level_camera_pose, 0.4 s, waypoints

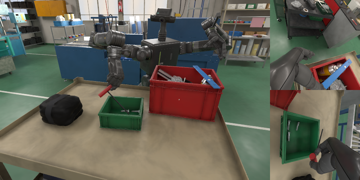R -121 319 688, -51 85 8, 56 41 -73, 4, tips 15 35 124, 16 64 126, 7 45 63, -10 43 56, -22 42 51. L 462 201 913, -53 55 -65, -84 -39 37, 96, tips 15 12 123, 21 -106 124, 4 -106 125, -13 -107 122, -28 -104 102. Camera 499, 0 44 90, 100 0 0
R470580422449585508556541427004t500500500i500500500m500500500r500500500l500500500 L616550478447555435416461537096t500500500i500500500m500500500r500500500l500500500

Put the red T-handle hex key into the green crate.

R478580430450585516554545429000t502515495i502484495 L615550478447555435416461537096
